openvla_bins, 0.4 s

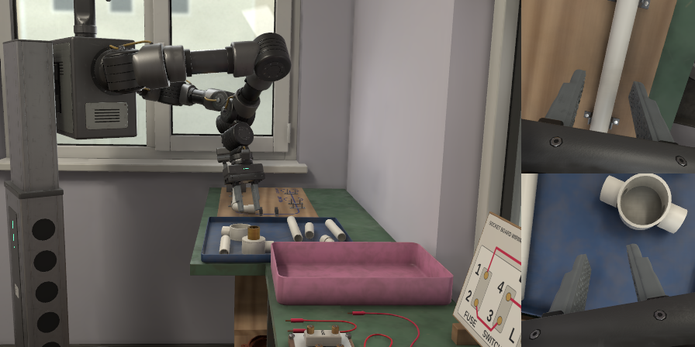R -33 95 1583, 16 96 -22, -91 6 -41, 39. L -87 25 1953, 12 99 -12, -99 12 -2, 46. Base. Camera 437, 2 -99 -17

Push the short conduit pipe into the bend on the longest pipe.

117 142 55 127 160 133 89 131 139 69 76 129 140 107 128 128 128
